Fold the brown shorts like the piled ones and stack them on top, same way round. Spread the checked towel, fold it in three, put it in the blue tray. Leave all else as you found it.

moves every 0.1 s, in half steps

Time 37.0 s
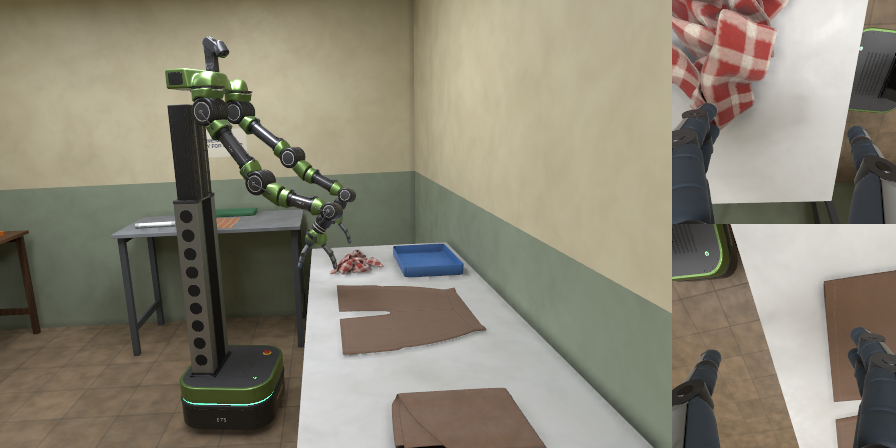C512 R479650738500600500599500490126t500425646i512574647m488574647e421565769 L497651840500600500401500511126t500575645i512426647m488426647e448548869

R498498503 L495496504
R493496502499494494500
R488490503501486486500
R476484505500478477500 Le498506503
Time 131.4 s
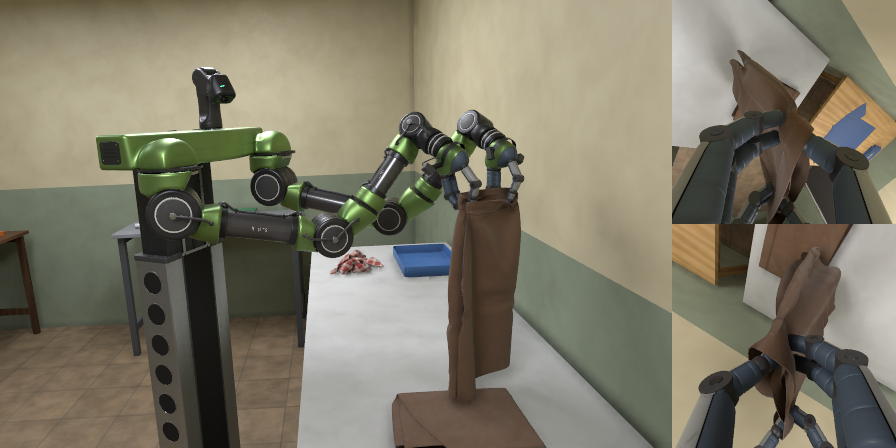C512 R580557533532591473457539582000t500494641i512509644m488510645e495574550 L609557547503591459543461418000t500507642i512491644m488491644e542575603

B516532420
Rt500518490 Li500517493 B515531421
B514530424
B513529429
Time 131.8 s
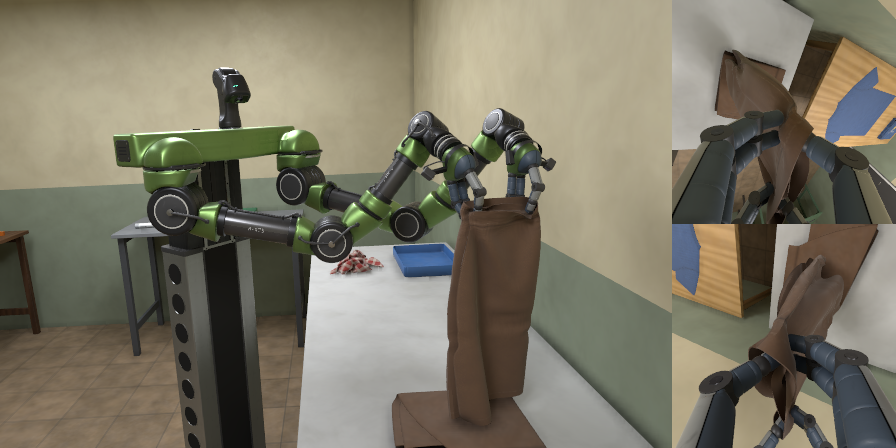C512 R575557504525591467478539589000t500494641i512509644m488510645e496574540 L606557511494591459522461411000t500507642i512491644m488491644e554575580

Ri500483492 Lt500480489 B513527434
Li500517492m500518492 B511524441
B509520449
B507516459
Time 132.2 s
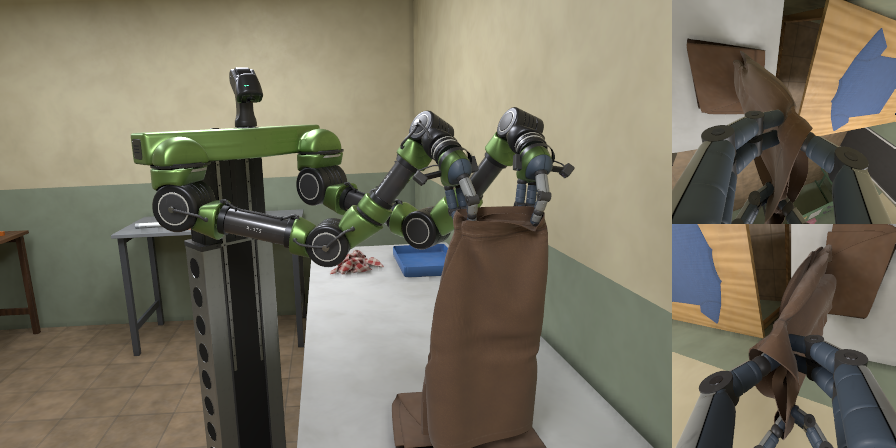C512 R566557483518591463494539592000t500494641i512509644m488510645e495574533 L598557485486591461506461408000t500507642i512491645m488491645e559575562

B506513469
B504509479
B502504489
hold
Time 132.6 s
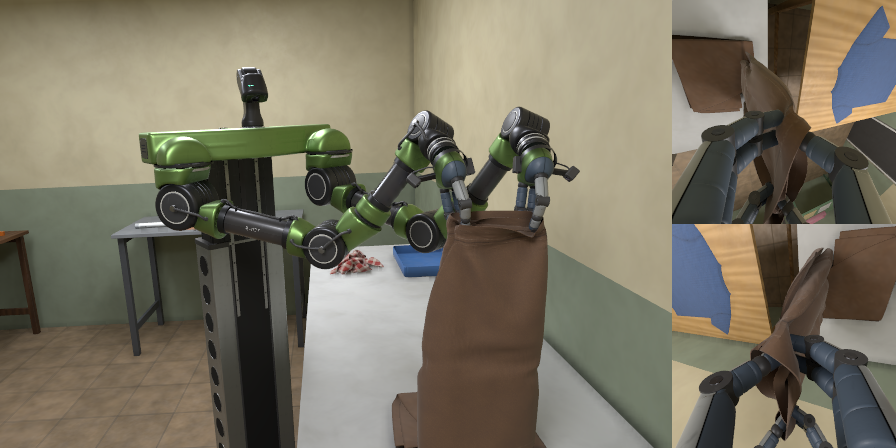C512 R562557475516591462500539592000t500494641i512509644m488510645e494575530 L594557475484591462500461408000t500507642i512491645m488491645e560575555

hold
hold
hold
hold
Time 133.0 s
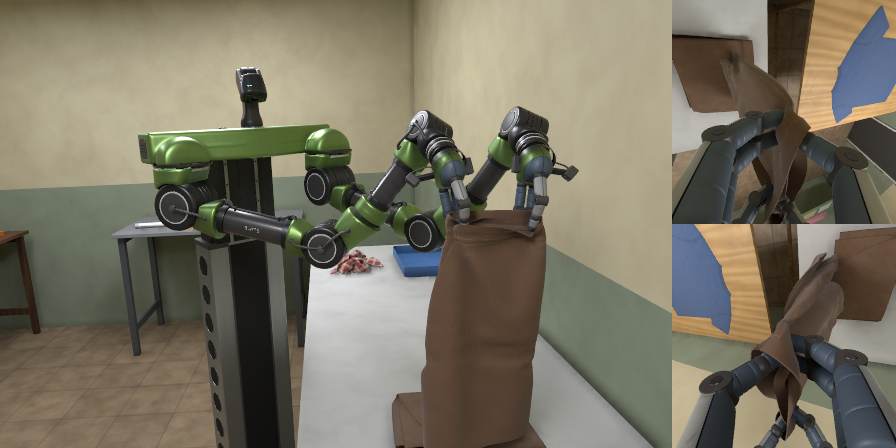C512 R561556476516591461501539592000t500494641i512509644m488510645e494574530 L593556475484591462500461408000t500507642i512491645m488491645e560575555

L497498500
hold
hold
hold
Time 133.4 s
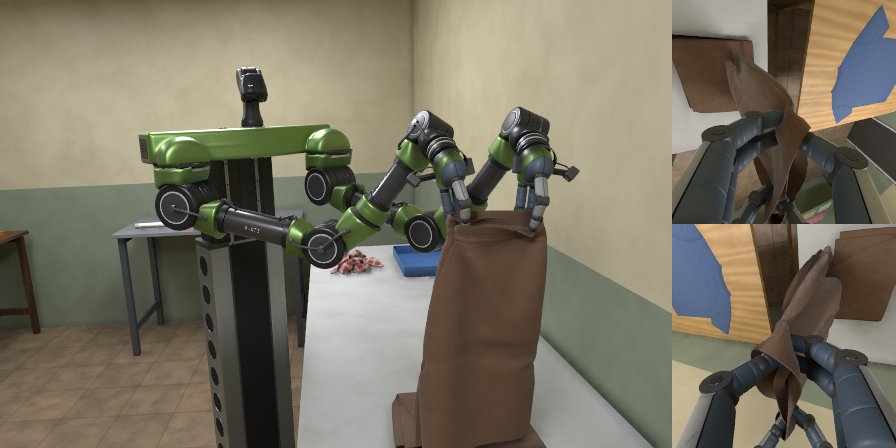C512 R561557475516591461501539592000t500494641i512509644m488510645e494574530 L593557475484591462500461408000t500507642i512491645m488491645e560575555

hold
hold
hold
hold
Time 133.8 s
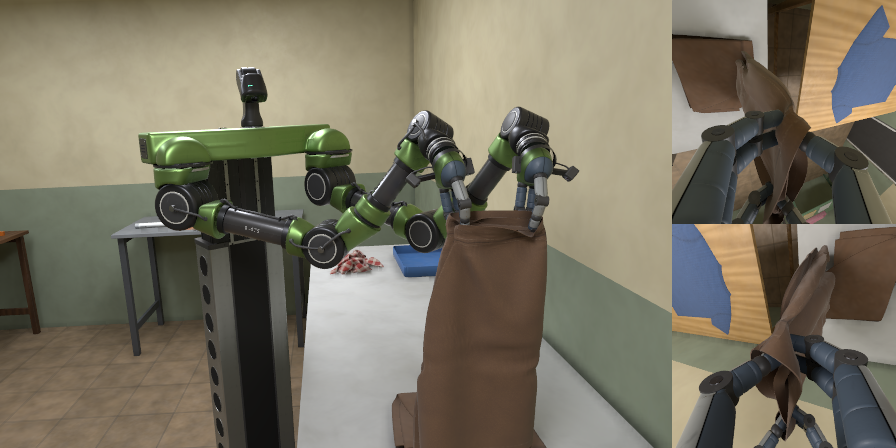C512 R561557475516591461501539592000t500494641i512509644m488510645e494574530 L593557475484591462500461408000t500507642i512491645m488491645e560575555

hold
hold
hold
hold
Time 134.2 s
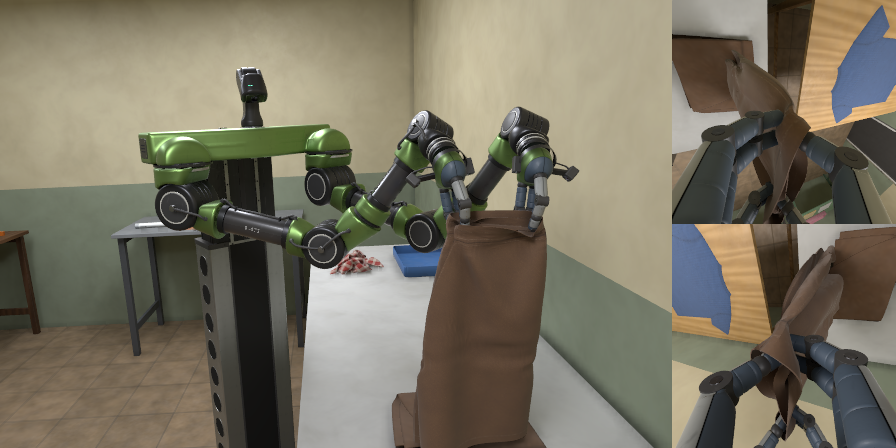C512 R561557475516591461501539592000t500494641i512509644m488510645e494574530 L593556475484591462500461408000t500507642i512491645m488491645e560575555

hold
hold
hold
hold
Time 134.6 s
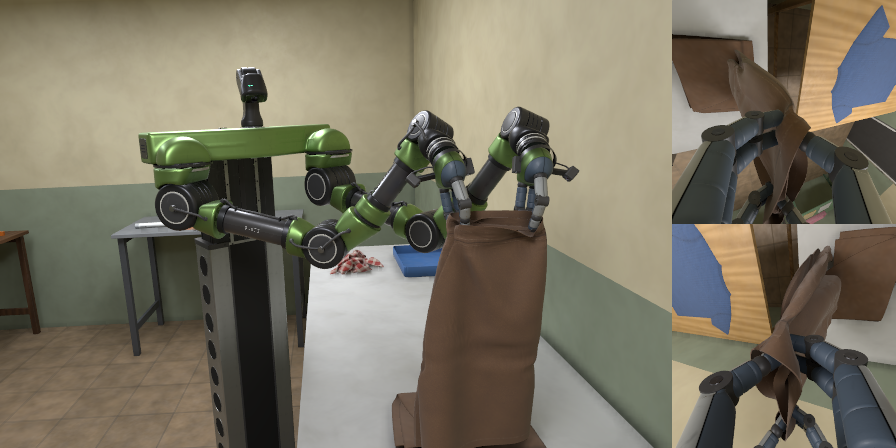C512 R561557475516591461501539592000t500494641i512509644m488510645e494574530 L593557475484591462500461408000t500507642i512491645m488491645e560575555

hold
hold
hold
hold
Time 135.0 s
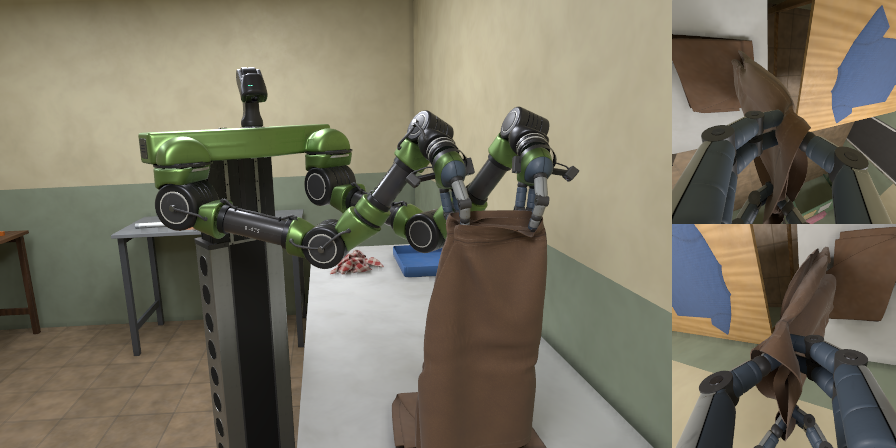C512 R561557475516591461501539592000t500494641i512509644m488510645e494574530 L593556475484591462500461408000t500507642i512491645m488491645e560575555

hold
hold
hold
hold
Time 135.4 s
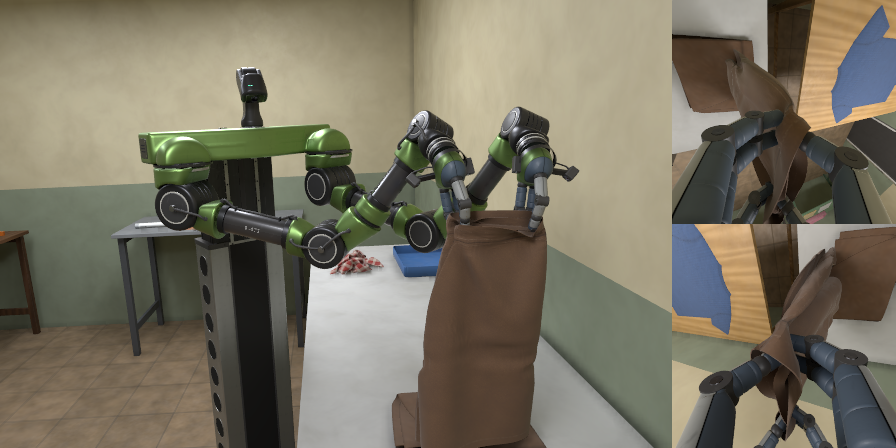C512 R561557475516591461501539592000t500494641i512509644m488510645e494574530 L593556475484591462500461408000t500507642i512491645m488491645e560575555

hold
hold
hold
hold
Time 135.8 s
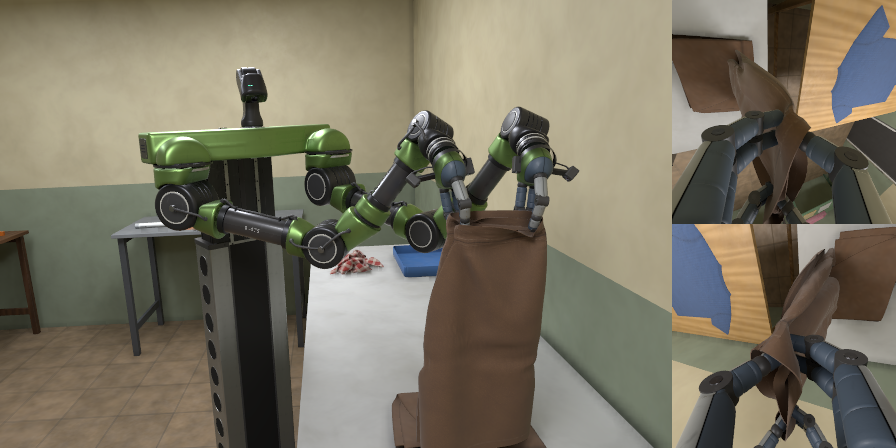C512 R561557475516591461501539592000t500494641i512509644m488510645e494574530 L593557475484591462500461408000t500507642i512491645m488491645e560575555

hold
hold
hold
hold
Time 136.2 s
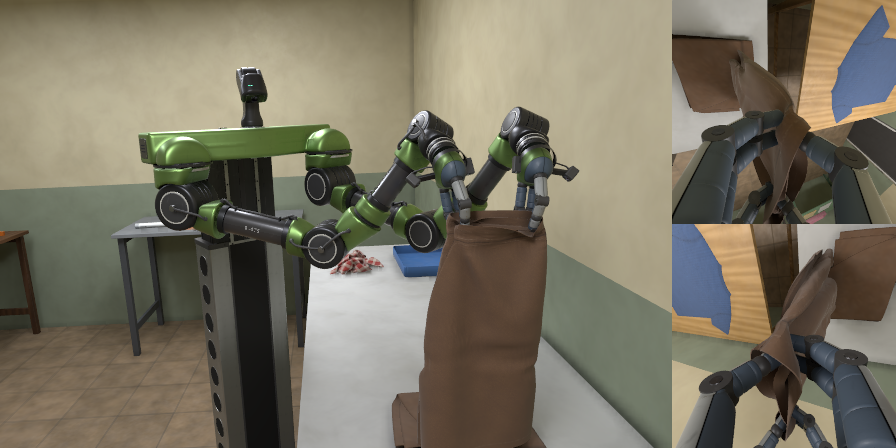C512 R561557475516591461501539592000t500494641i512509644m488510645e494574530 L593557475484591462500461408000t500507642i512491645m488491645e560575555

hold
hold
hold
hold
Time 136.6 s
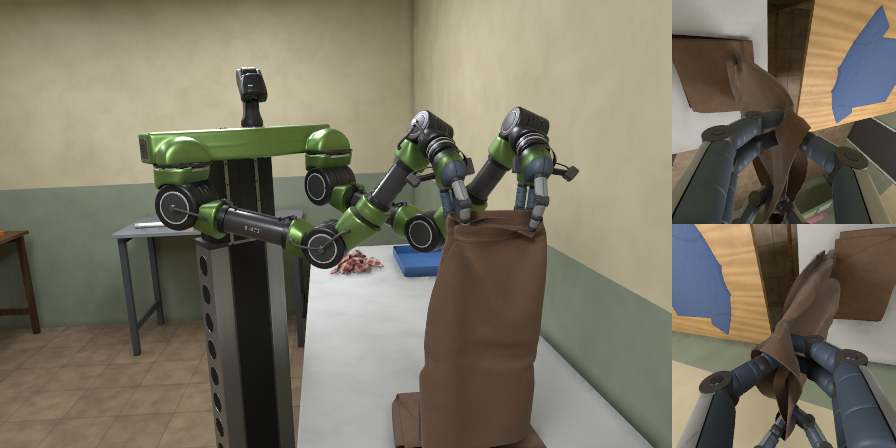C512 R561557475516591461501539592000t500494641i512509644m488510645e494574530 L593557475484591462500461408000t500507642i512491645m488491645e560575555

hold
hold
hold
hold
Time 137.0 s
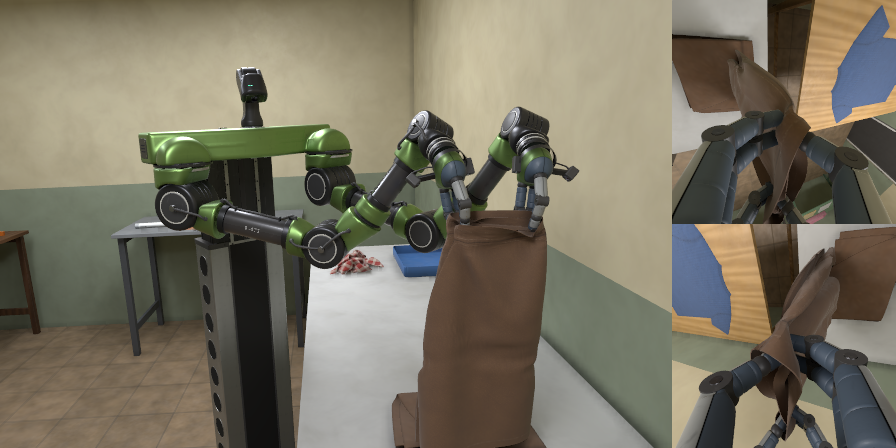C512 R561557475516591461501539592000t500494641i512509644m488510645e494574530 L593556475484591462500461408000t500507642i512491645m488491645e560575555

hold
hold
hold
hold
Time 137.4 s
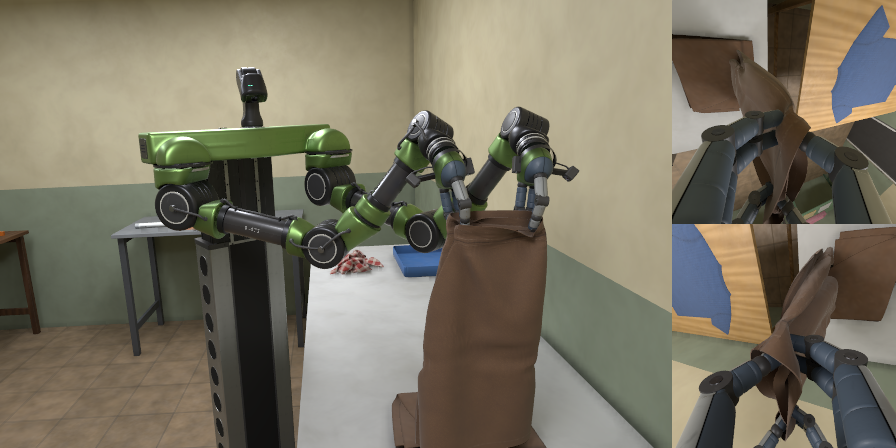C512 R561557475516591461501539592000t500494641i512509644m488510645e494574530 L593557475484591462500461408000t500507642i512491645m488491645e560575555

hold
hold
hold
hold
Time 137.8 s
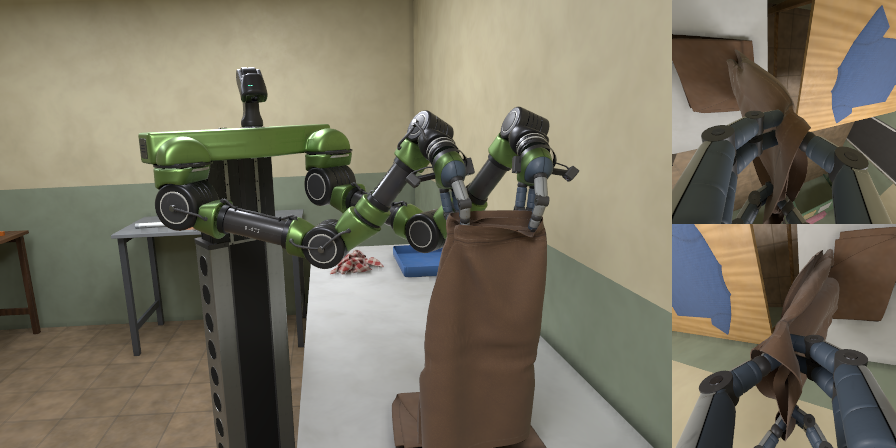C512 R561557475516591461501539592000t500494641i512509644m488510645e494574530 L593557475484591462500461408000t500507642i512491645m488491645e560575555

hold
hold
hold
hold
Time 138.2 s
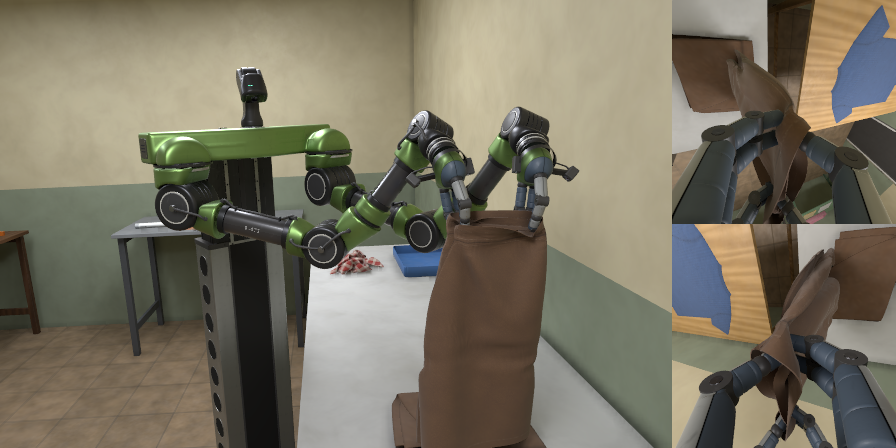C512 R561557475516591461501539592000t500494641i512509644m488510645e494574530 L593557475484591462500461408000t500507642i512491645m488491645e560575555

hold
hold
hold
hold
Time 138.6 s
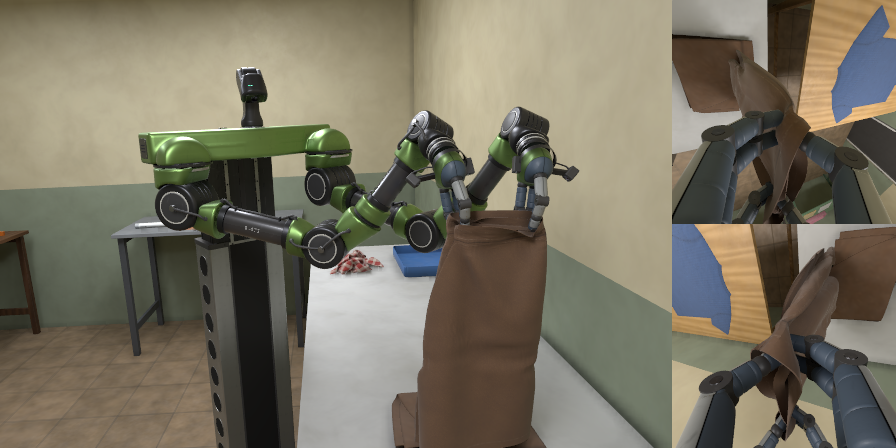C512 R561557475516591461501539592000t500494641i512509644m488510645e494574530 L593556475484591462500461408000t500507642i512491645m488491645e560575555

hold
R499500494 L501500496
R504504485500498500500 L504504488500498500500
R509508472 L510508477
R512510464 L512512471498496499500
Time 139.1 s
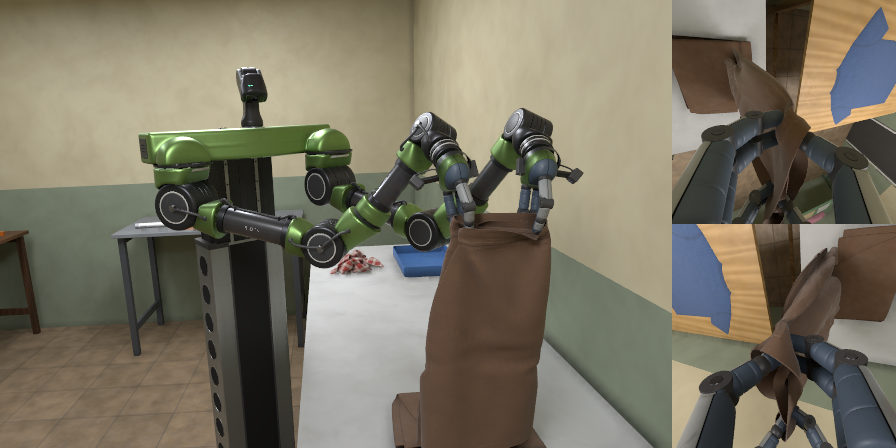C512 R563558472516591462500539592000t500494641i512509644m488510645e494574529 L595558472484591462500461408000t500507642i512491645m488491645e560574554

R511512466500498500500 L512514471
R508512473 L510514477m500518491
R503512490 L504512491501498498500
R499510504 L499510504
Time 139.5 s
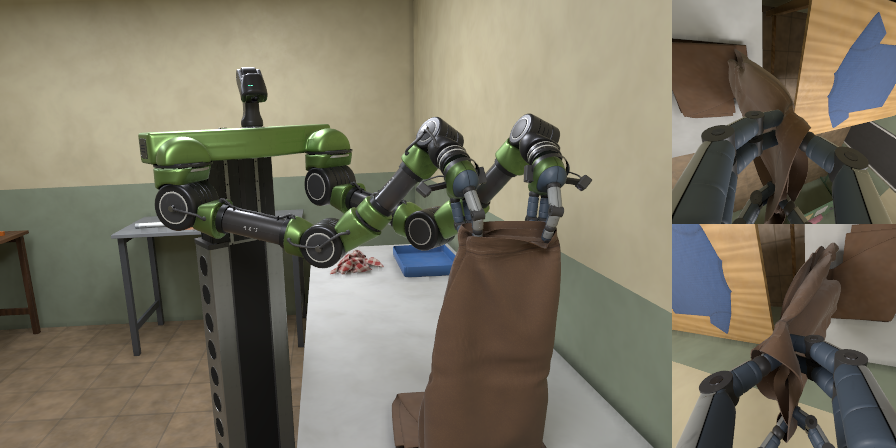C512 R565561468516591462499539592000t500494641i512509644m488510645e494573527 L597561468485591462502461408000t500507642i512491645m488491645e560573554

R497508518 L495510519
R494508528501500498500 L495508529
R493508535 L496510535
R494510541 L497508540
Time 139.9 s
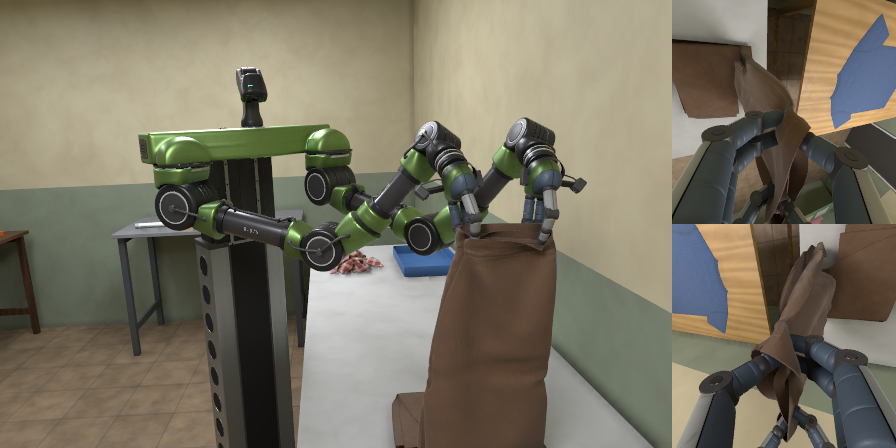C512 R565563473516591462499538592000t500494641i512509644m488510645e494575529 L597563473485591461502461408000t500507642i512491645m488491645e560577555

R496510545 L496510545503500500500
R495510549 L495510549
R495512549501500498500 L495512549
R495514549 L497512550
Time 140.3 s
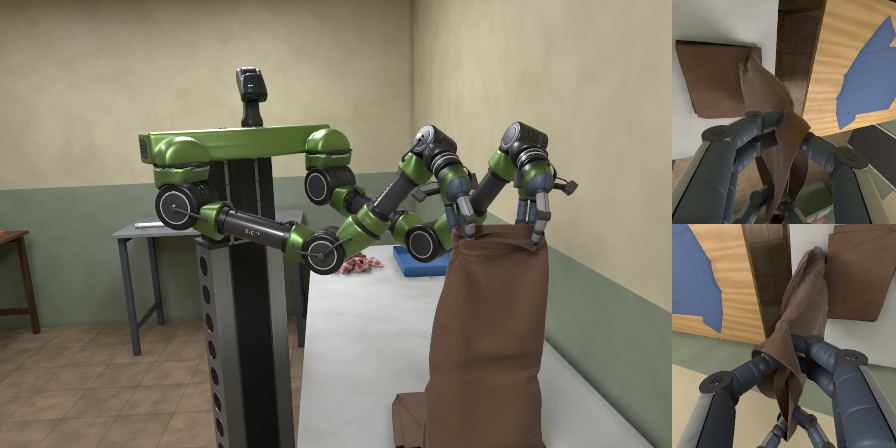C512 R565565480516591463499538592000t500494641i512509644m488510645e494579533 L597565480486591462502462407000t500507642i512491645m488491645e561583559

R495516549503500500500 L497516550
R494518551 L496518552
R493520555 L496522555503500500500
R494524558 L496524558
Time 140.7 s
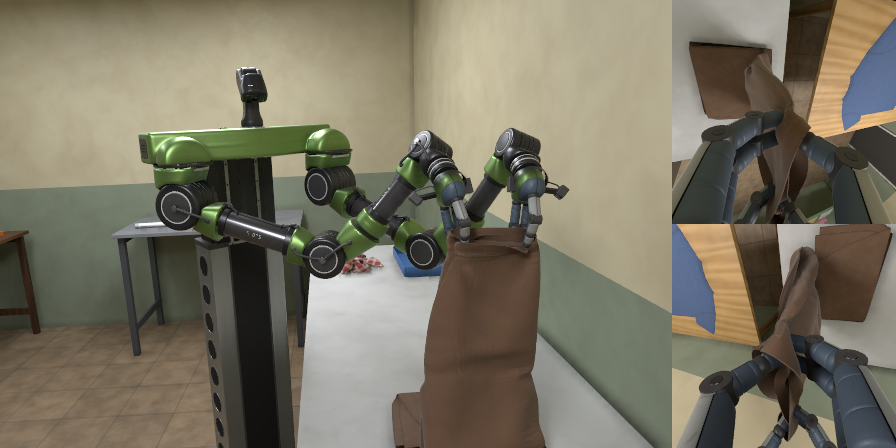C512 R565569490517592464499537593000t500494641i512509644m488510645e494583538 L597569491486592463502463407000t500507642i512491645m488491645e562589564

R496528562502500501500t500518490 L495526559
R496528562 L496528562502502501500
R494530561503500500500 L495530559
R495530556 L496532558503500500500
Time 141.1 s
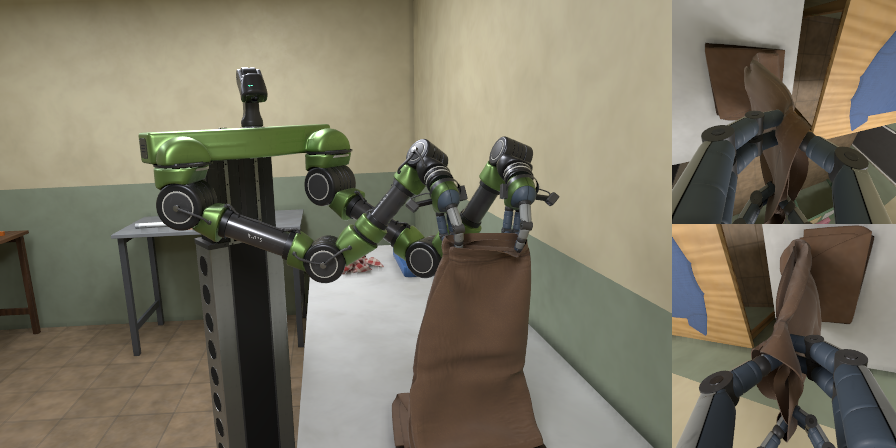C512 R565574501516592465499536593000t500494641i512509644m488510645e493588544 L596574501485592463502463407000t500507642i512491645m488491645e562596569

R495532554 L496532555503500500500
R494534551 L496532552
R495536549 L497534550
R495536549503500500500 L497538548
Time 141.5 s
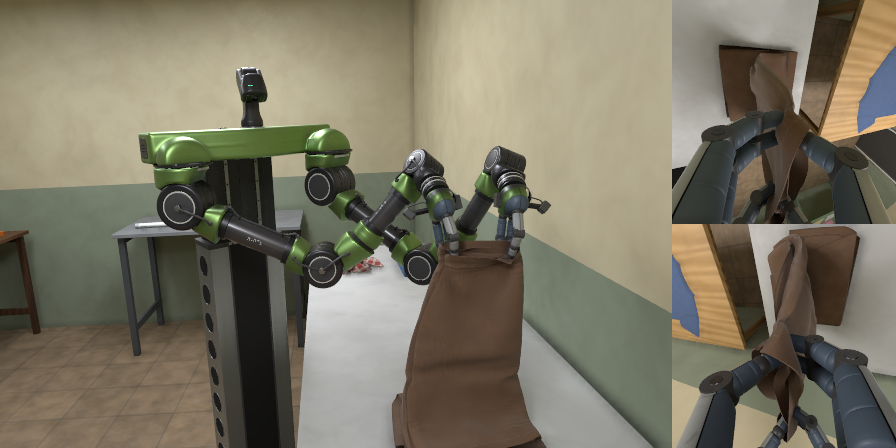C512 R564581510517592465499536593000t500494641i512509644m488510645e491593550 L596581510485592464502464407000t500507642i512491645m488491645e561603575

R497536548 L497538548503500500500
R495538546 L496538545
R496540545 L496538545
R496540542 L496540542
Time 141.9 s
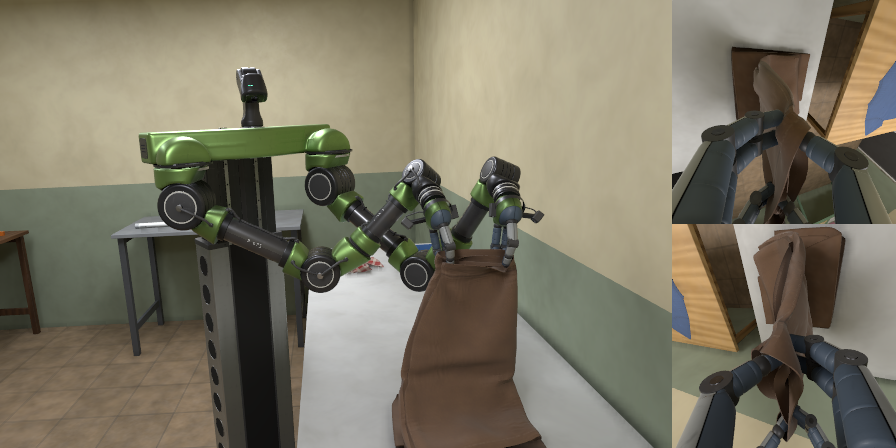C512 R564587517517593466499535594000t500494641i512509644m488510645e489598554 L596587517486593465502465406000t500507642i512491645m488491645e559610581

R495540539 L497540540
R495540539502500501500 L497540538502500501500
R495542536 L496542535
R496544535503500500500 L496544535503500500500
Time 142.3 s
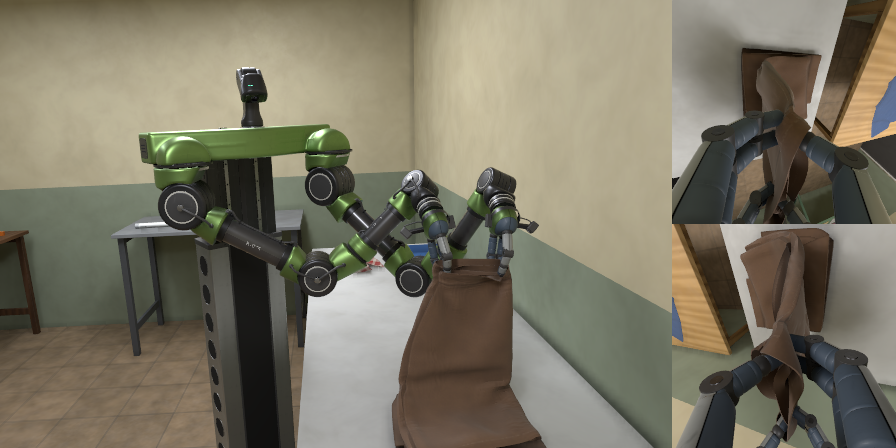C512 R564595524516593466498534594000t500494641i512509644m488510645e486602558 L596595524485593466502465406000t500507642i512491645m488491645e556616586

R496550535 L496550535
R495552534 L496552535
R496554532 L497552533
R496552532 L499552532
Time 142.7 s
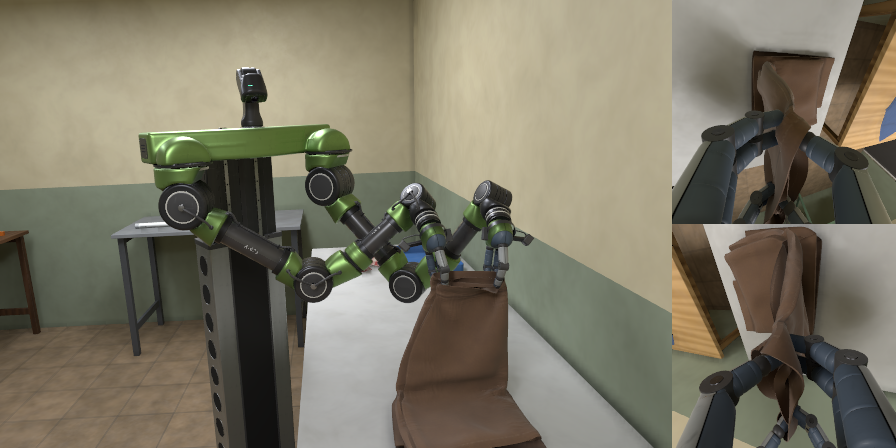C512 R564604529516593467499534594000t500494641i512509644m488510645e483606560 L596604530485593466502466406000t500507642i512491645m488491645e552622592

R497548528 L497548528502500501500
R497542523503500500500 L497542523
R497530518 L497530518503500500500
R496520512 L496520512
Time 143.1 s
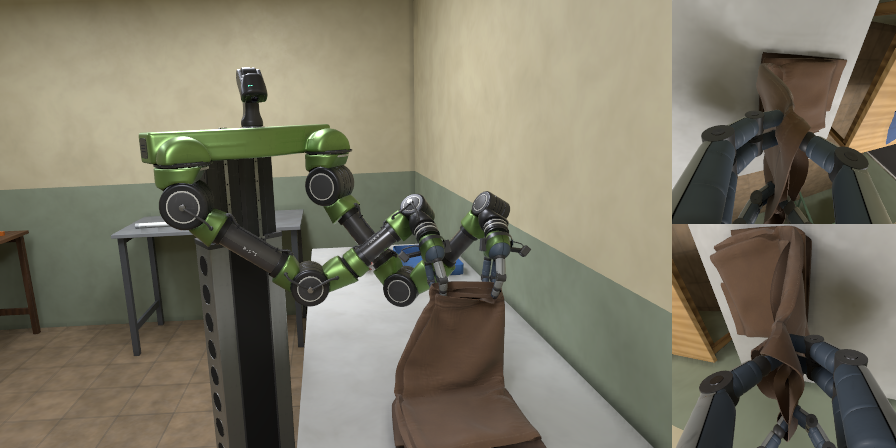C512 R564613534516593468498533595000t500494641i512509644m488510645e480610562 L596613535485593467502467406000t500507642i512491645m488491645e548626596

R495510506 L497508508
L498502503
hold
hold
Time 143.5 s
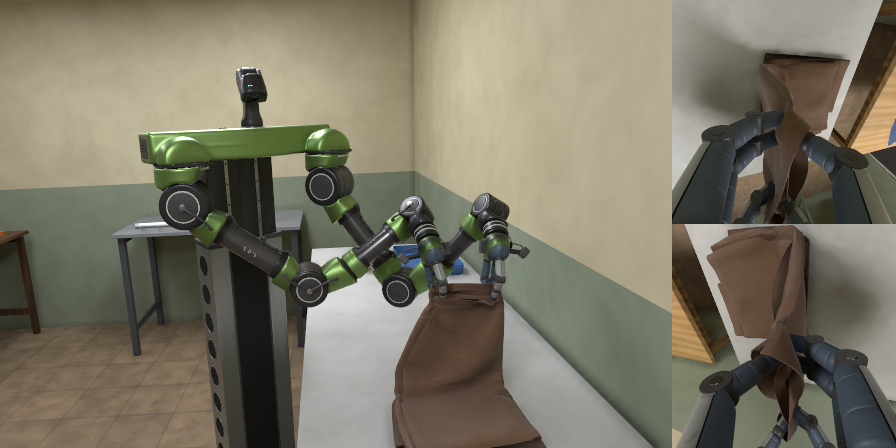C512 R564614535516593468498532595000t500494641i512509644m488510645e480610562 L596614535485593468502468405000t500507642i512491645m488491645e547627596

hold
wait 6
R496498502
hold
hold
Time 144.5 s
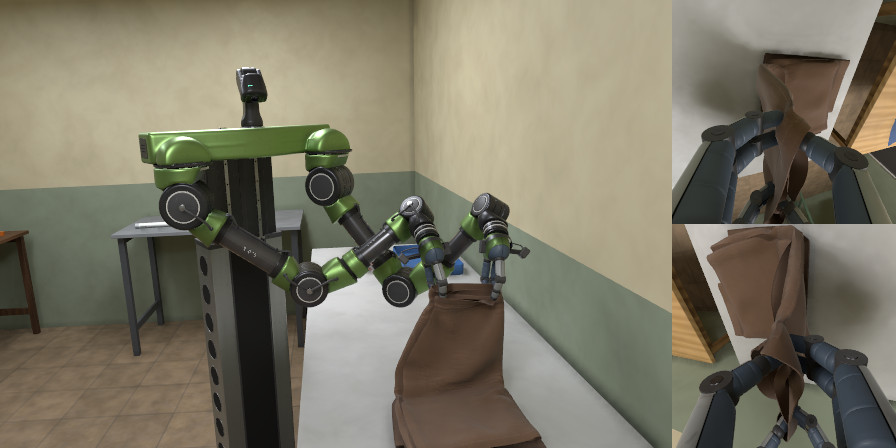C512 R564614535516593468498532595000t500494641i512509644m488510645e480610562 L596614535485593468502468405000t500507642i512491645m488491645e547627596

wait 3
R498496503498502499500 L498496503498502499500
R497494508496504499500 L498496506497504500500
R496492515494506501500 L496496512494506501500
R496492522494506501500 L497494518494506501500
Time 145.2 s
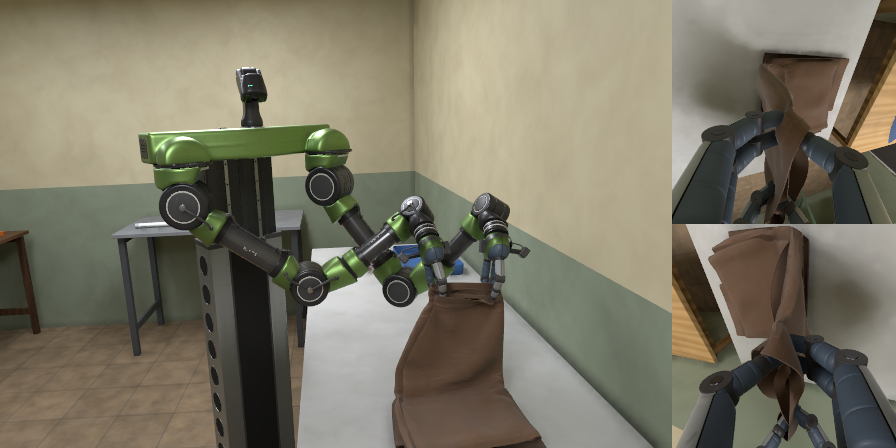C512 R564613536516593466500534594000t500494641i512509644m488510645e480610563 L596613536484593467500466406000t500507642i512491645m488491645e547627597

R495490529494506501500 L496492522496506499500
R495488534496506499500 L496490525496506499500
R495486536496506499500 L495490526496506499500
R495486536496506499500 L495490529494506501500
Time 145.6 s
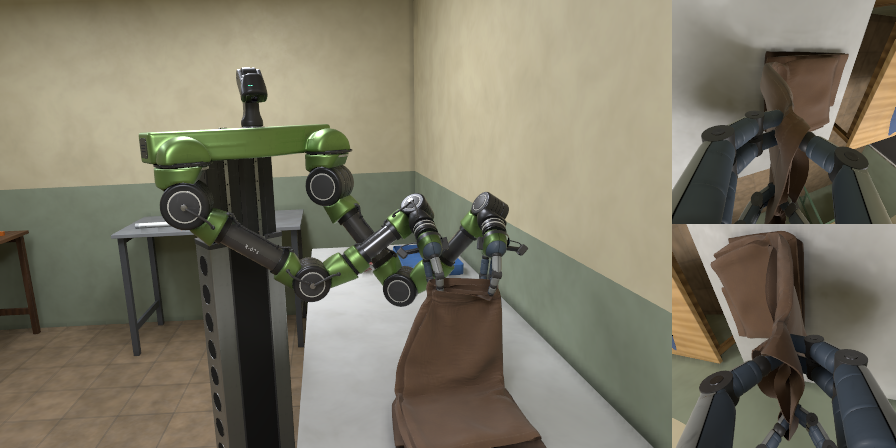C512 R564612541514592463504537593000t500494641i512509644m488510645e481608567 L595612540483592464497463407000t500507642i512491645m488491645e548628599

R495486539494506501500 L495490529494506501500
R495486539494506501500 L497492530494506501500
R495486539494506501500 L495492529496506499500
R495486536496506499500 L495492529496506499500
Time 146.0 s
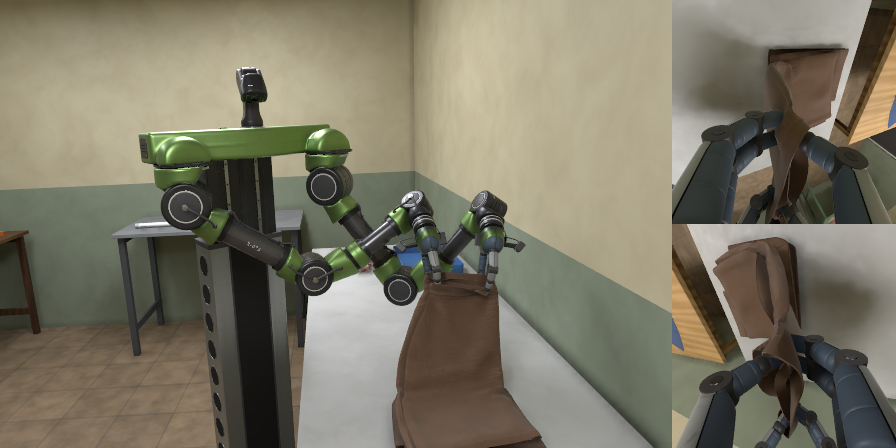C512 R564610548512591459507540591000t500494641i512509644m488510645e482606571 L595611545482591462494460409000t500507642i512491645m488491645e548628602

R496486532496506499500 L496490525496506499500
R495488526496506499500 L497492520494506501500
R495492519496506499500 L496494515494506501500
R496494515496504499500 L497496510
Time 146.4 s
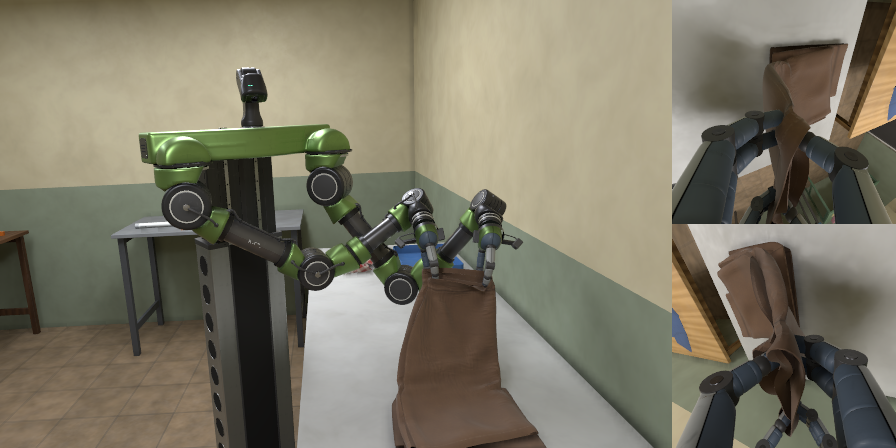C512 R563608552511589457510542590000t500494641i512509644m488510645e483603574 L595610549480589460491457410000t500507642i512491645m488491645e549628605

L495496506497504500500
hold
hold
L497498500
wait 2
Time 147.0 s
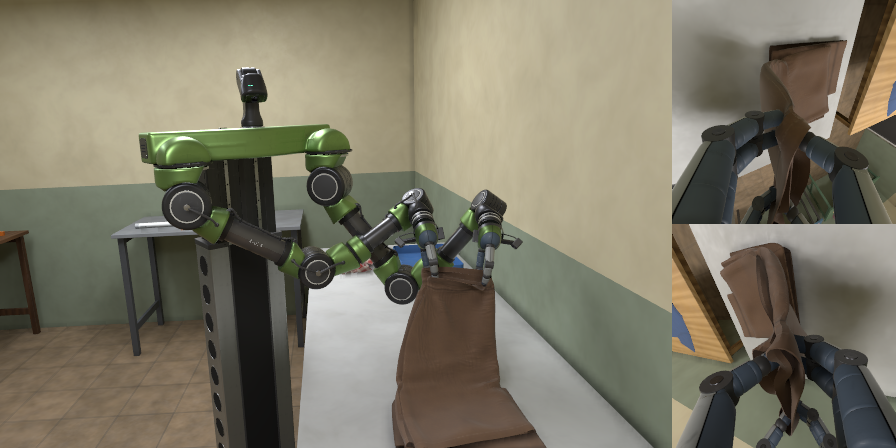C512 R564608553511589455511544589000t500494641i512509644m488510645e483603575 L595610550479589459489456411000t500507642i512491645m488491645e549628605

hold
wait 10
R495500494502498501500 L498500493503498500500
R495504484503496500500 L498504486504496498500
R494512468506494499500 L496510472506494499500
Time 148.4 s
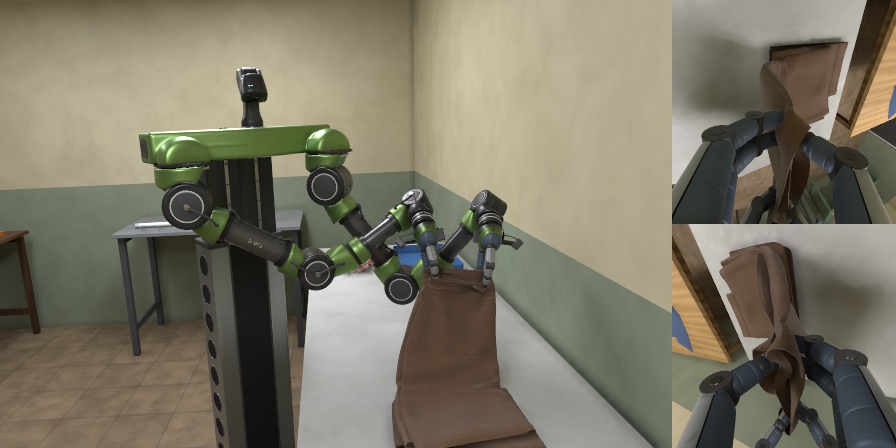C512 R563609552511589457509542590000t500494641i512509644m488510645e483603574 L595611548480589460490458410000t500507642i512491645m488491645e549628604

R495518454506494499500 L496514462506492499500
R495522444506494499500 L496518452506492499500
R496526436506494499500 L498522446506492499500
R496528436506492499500 L498524446506492499500
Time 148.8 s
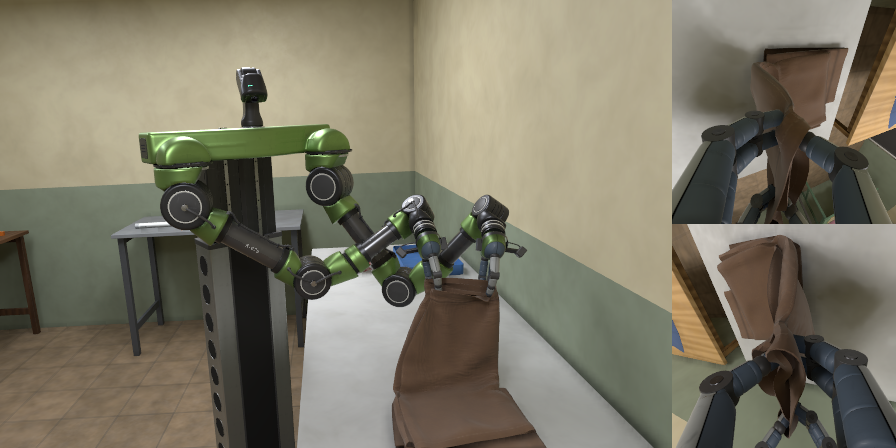C512 R563613542513591461506539592000t500494641i512509644m488510645e481608569 L595614540482591462495461408000t500507642i512491645m488491645e547628601

R496528439504492498500 L497522448504492498500
R495526444504494498500 L497522450504494498500
R497524448504496498500 L497522455504496498500
R497524450506496499500 L497522458504496498500
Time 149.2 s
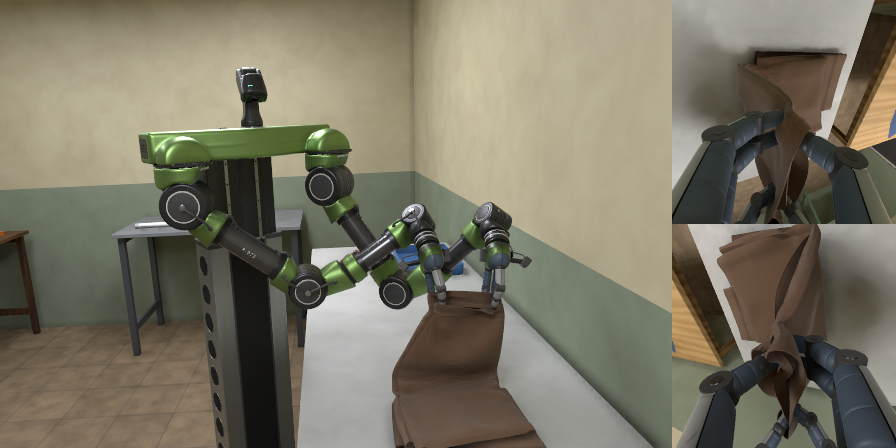C512 R563618532515592464503536593000t500494641i512509644m488510645e479612562 L595619531483592465498464407000t500507642i512491645m488491645e545629597

R496526452 L499522459504496498500
R496526452503496500500 L500522457503496500500
R496526452503496500500 L498524456503496500500
R496528452504494501500 L498524456503494500500
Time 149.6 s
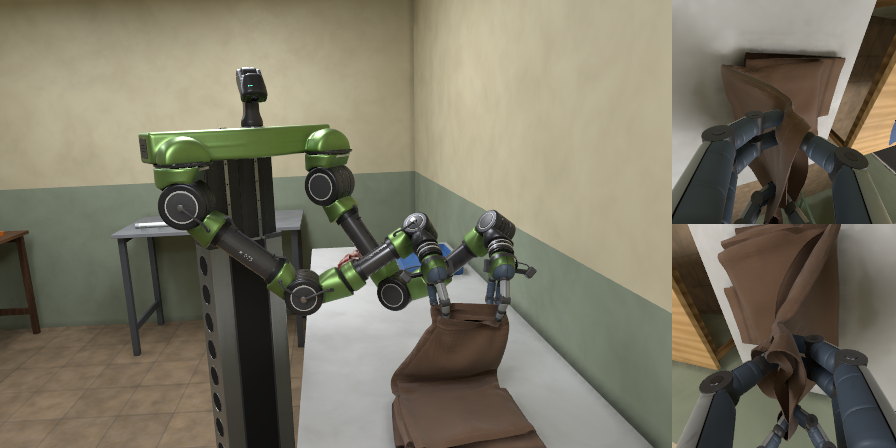C512 R564623524515593466501534594000t500494641i512509644m488510645e477614558 L595623524484593466500466406000t500507642i512491645m488491645e544628594

R496528452 L497526458504494498500
R496530452503496500500 L498528456504496498500
R497532450503498500500 L497530455504496498500
R497534450503498500500 L498532453
